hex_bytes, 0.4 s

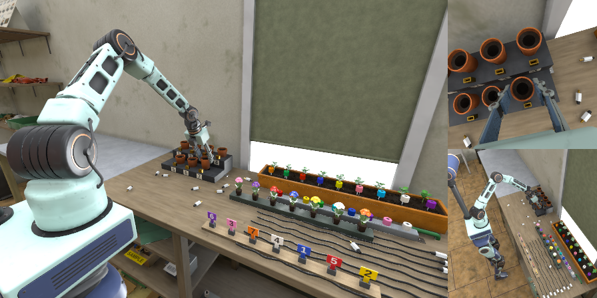R -97 419 1005, 20 91 37, 87 1 -49, 53. Base. Camera 516, 0 35 94, 100 1 0

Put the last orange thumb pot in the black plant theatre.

7908048E0800800800A7D800800800
